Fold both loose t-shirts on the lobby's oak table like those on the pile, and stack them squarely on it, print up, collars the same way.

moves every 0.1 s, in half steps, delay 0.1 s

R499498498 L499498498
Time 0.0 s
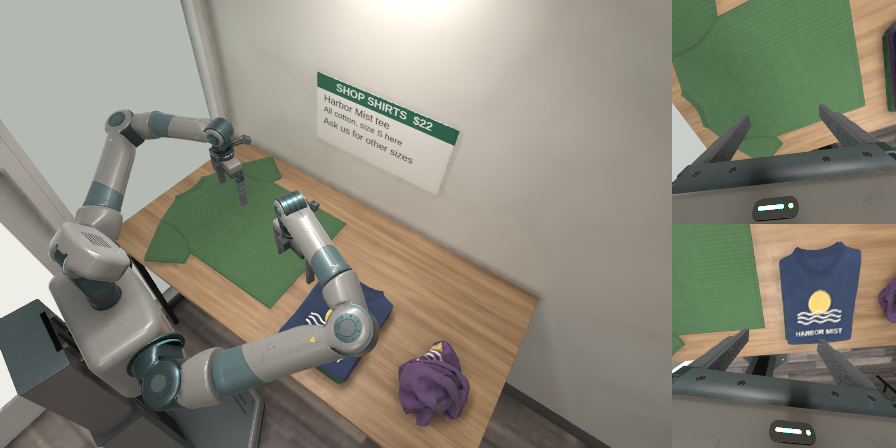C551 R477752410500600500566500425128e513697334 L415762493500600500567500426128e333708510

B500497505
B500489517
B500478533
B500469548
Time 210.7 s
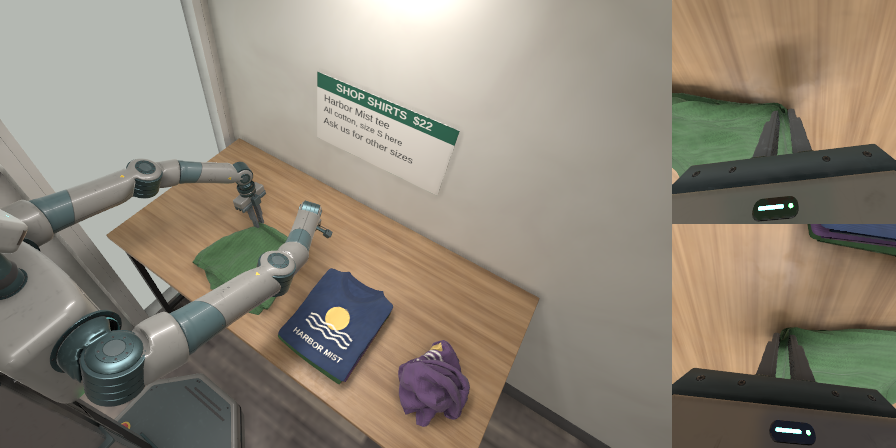C551 R476823474486598510442500418017e464729388 L430823505514598490557500582018e355722467

R505494507507500495500 L503496507509500495500
R501488502 L501488504
R499478498 L497478499
R497464493 L494464496
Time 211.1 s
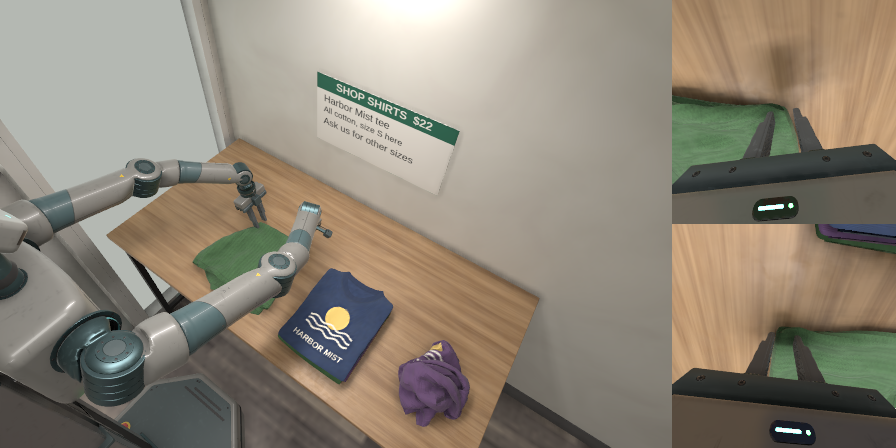C551 R477823475488598514442504418035e465729387 L431823507517598494557496582035e354722468

R496450489502500499504 L493450492502500499504
R495440487 L490440491
R492436486 L489436487
R492440484 L489440487
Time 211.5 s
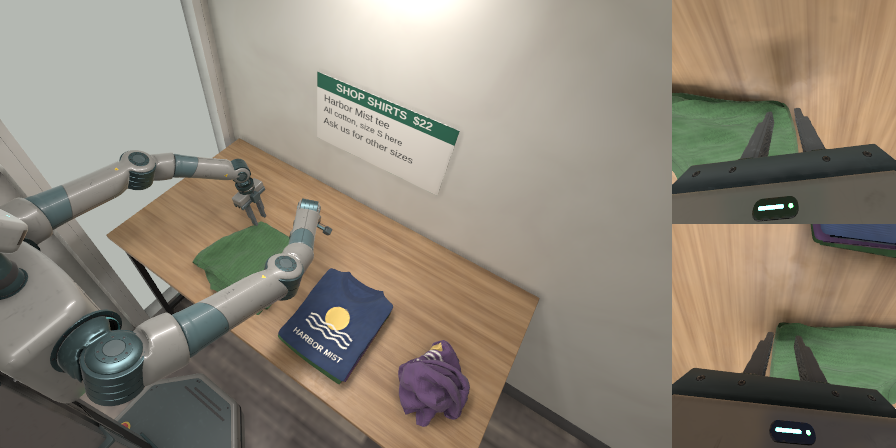C551 R477816475489598514443505418039e471726383 L431816507517598495557494582039e349716472

R491450482 L486448486
R487460477 L481462479498500501500e484470515
R481470471 L477470472
R473476457498500501500 L466478460
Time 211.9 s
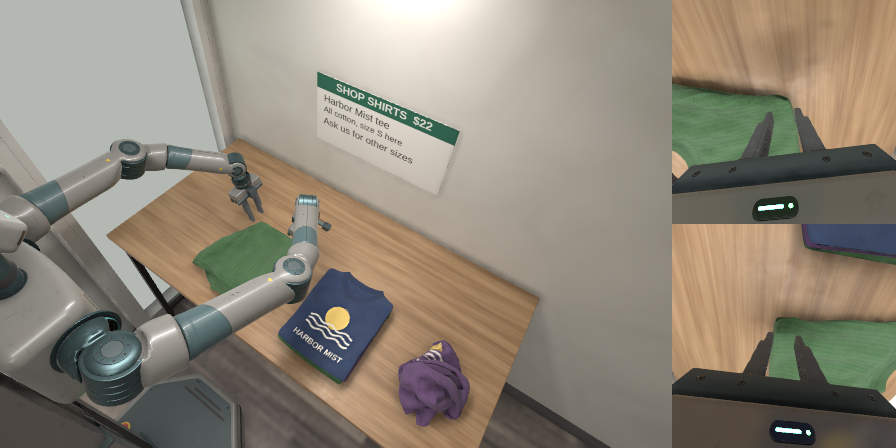C551 R476808472489598515442506418039e476722379 L429808505517598495557494582039e344709476

R464478443 L458478450498500501500
R454480430 L446480435
R446482420498498501500 L439480425496500501500
R440484409497498503500 L431484415
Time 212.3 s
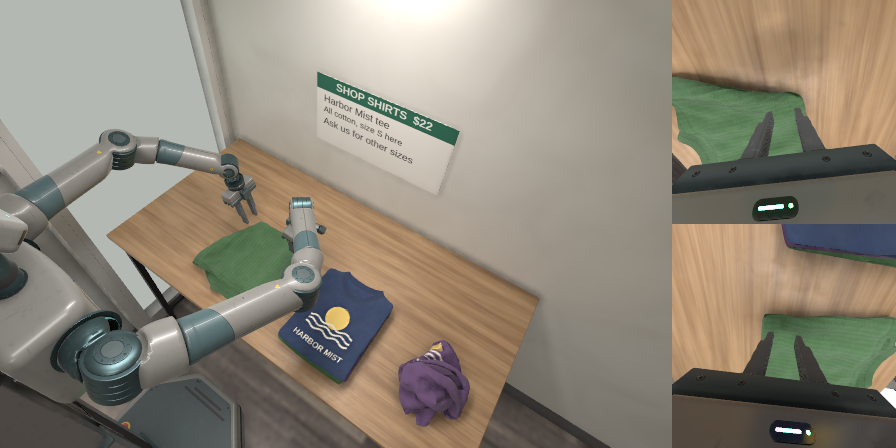C551 R471805465489598514442505418039e483720371 L423805498517598495557495582039e336703480

R435484403 L426484410496500501500
R432486399497500503500e537492439 L424486405496500501500e440466516
R431486398497500503500 L421486404
R431488398 L423488403496500501500
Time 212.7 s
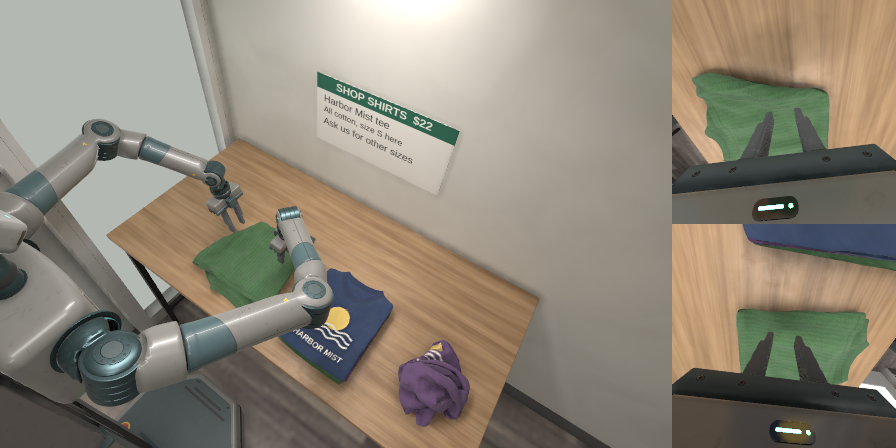C551 R463803452488598513443504418039e490720360 L414803486516598494557496582039e325697484

R432490399495500504500 L422488406495502504500
R436490404 L428490410
R441490411 L432492417
R449492421 L443492428496500501500e472488504
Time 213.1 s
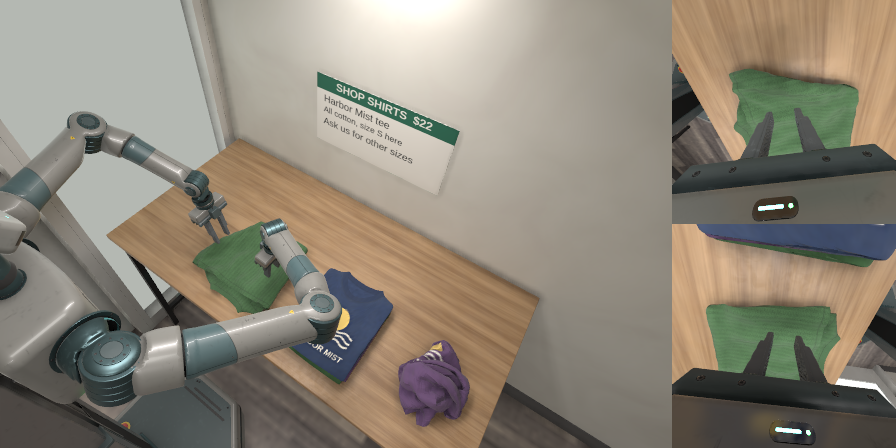C551 R451801435487598512443502418039e495719351 L401801470515599492557498582039e317693486

R456494433497500503500 L449494438
R466496449 L461494453
R474496465 L472496466
R485498478 L484496480
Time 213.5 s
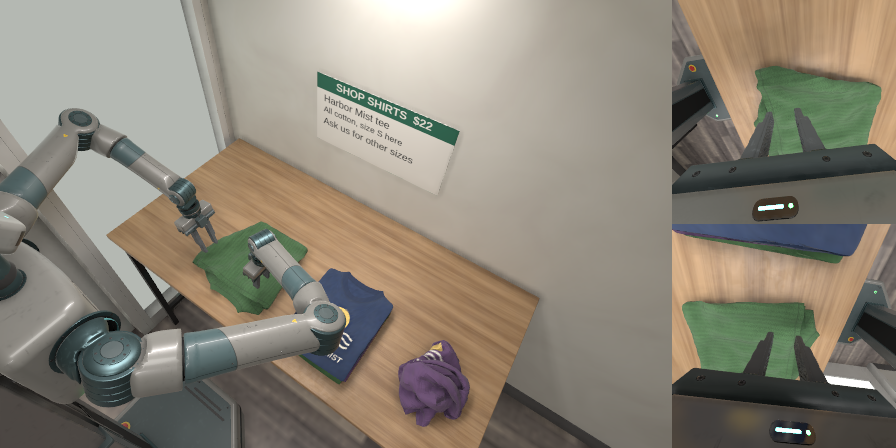C551 R444800423486598511443501418039e497719345 L392800459515598491557499582039e312691486

hold
R496498495
hold
hold
hold
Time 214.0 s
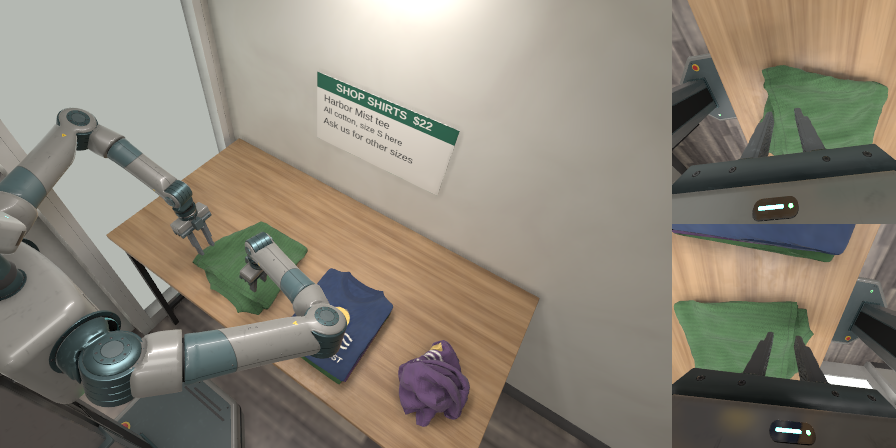C551 R442800421485598510443500418039e498720343 L391800457515598490557499582039e311691487

hold
R498500501 L499500498
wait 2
L500500500
hold
R499498498
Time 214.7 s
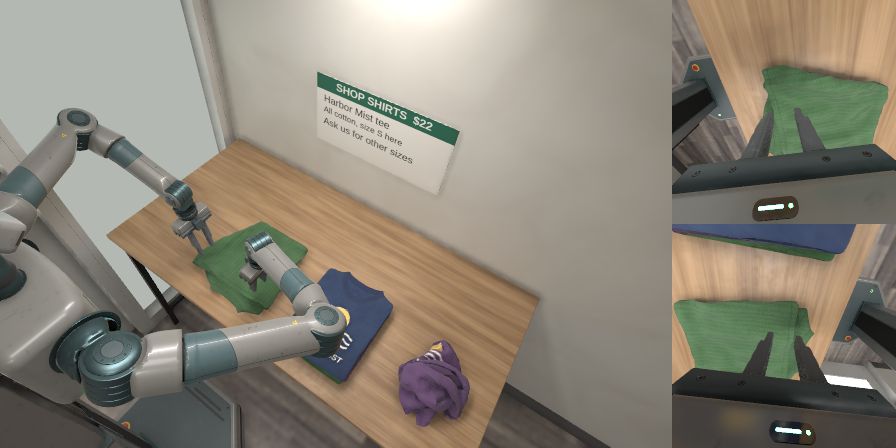C551 R442800421485598510443500418039e497720344 L391800457515598490557500582039e311691487

hold
R499498498500500500494 L499498496500500500494
R497502497 L499502492
R493506494500500500489 L500506487500500500493
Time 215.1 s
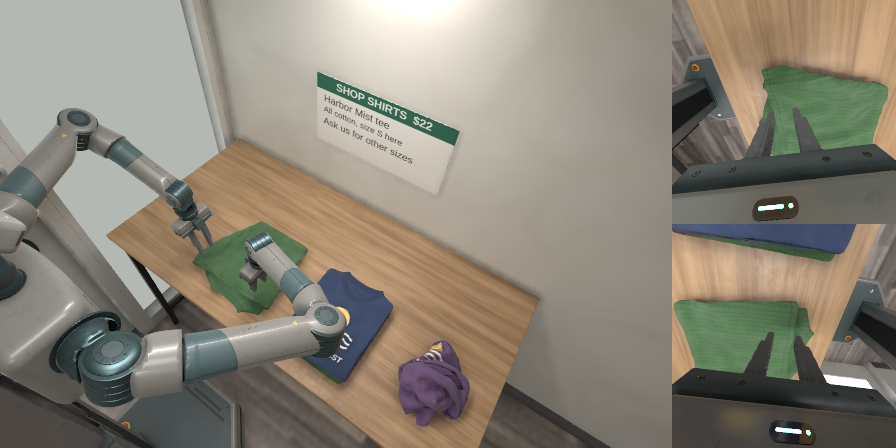C551 R442800421485598510443500418038e497720344 L391800457515598490557500582033e311691487

R489514489501500502500 L501514480497500499500
R484522485503500503493 L502522471497500497494
R480530480504500505500 L503530463496500495500
R476536477505500507494 L503534458495500493493
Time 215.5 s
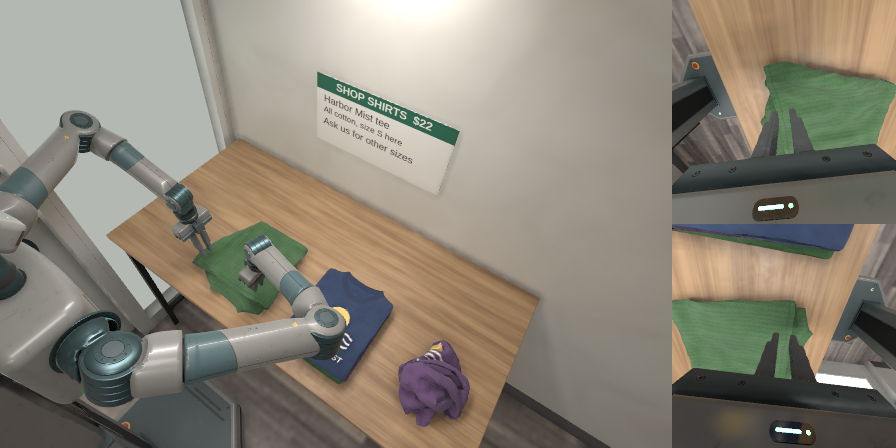C551 R440803420484598511443500418020e497721343 L391803454515598489557500582020e312693486

R474540476505500507500 L504540454495500493500
R471544475505500507495 L505542451495500491495
R472544476505500507500 L506544453495500493500
R474544478505500507493 L506544455495500493493e512546493
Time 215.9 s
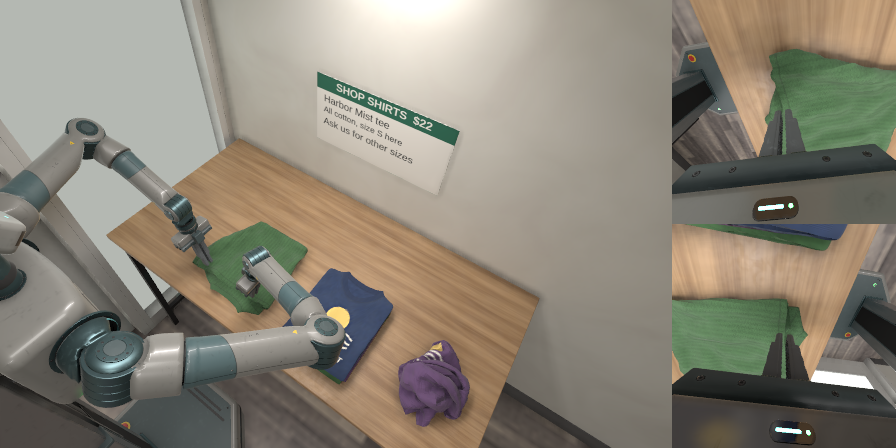C551 R436809416481597513443500418007e497726339 L392809447519597487557500582007e313699486

R477542483505500507500 L507544461495500493500e512542493
R480542486 L505542468e512538493
R483540489503500503500 L505540474e512538493
R485538493 L503538480499500496500e512532493
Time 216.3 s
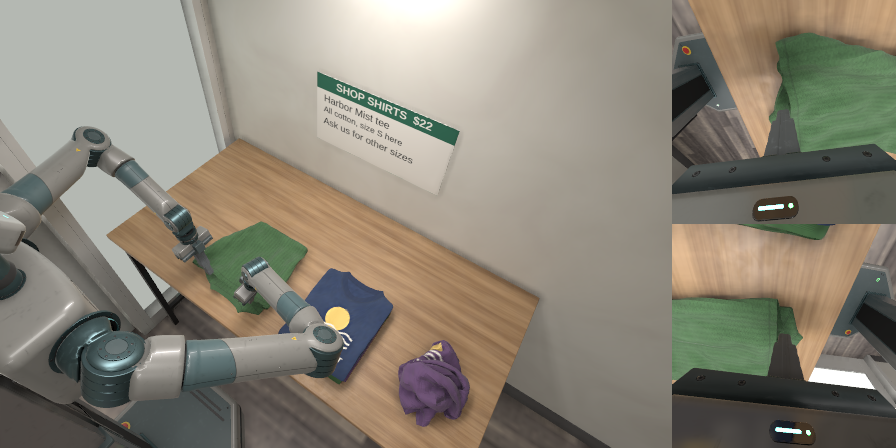C551 R433817414478596515443500418000e496731336 L393816441522596484557500582000e314706485

R488538496503500501500 L504540483e512532493
R488540496 L503540486e510534492
R490538497503500501500 L504538488499500498500e510534492
R491534499 L503534490e508530493
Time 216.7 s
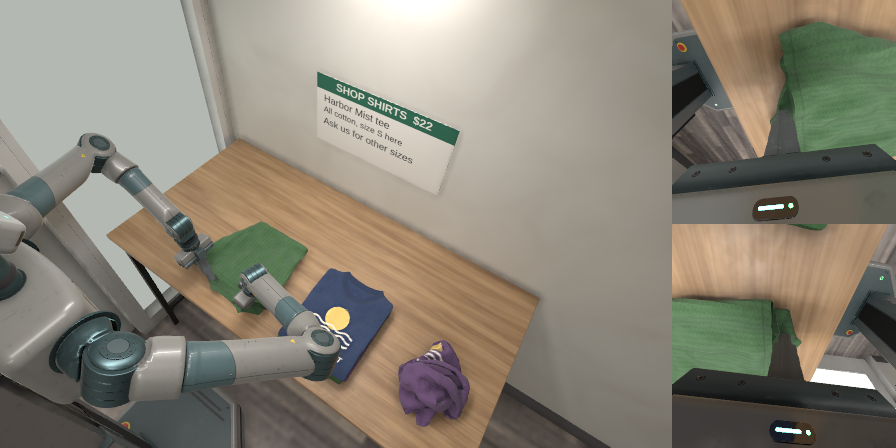C551 R431822413477596516443500418000e494735335 L394822439523596484557500582000e316711484

R493528498501500502500 L502528493e508526493
R496520500 L500520494e507516495
hold
hold
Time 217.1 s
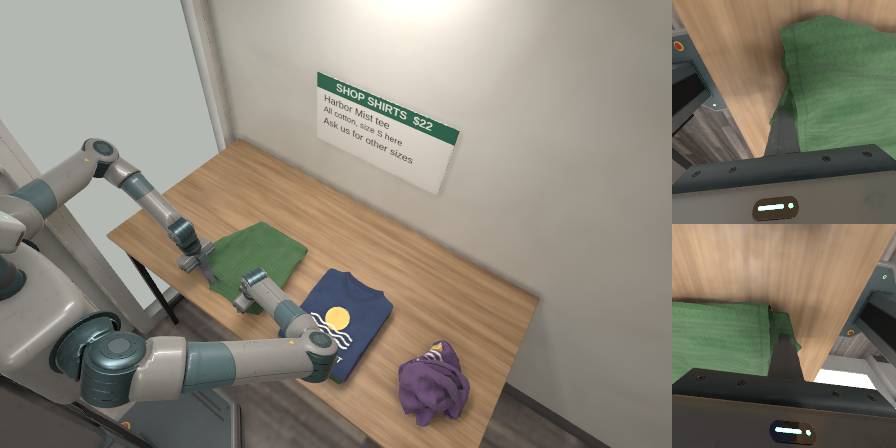C551 R430827413476596517443500418000e493738335 L395827438524596484557500582000e317716483

R496506495 L498504494
R493506492 L495504491
R488506485 L490502485
R483504478 L486502480
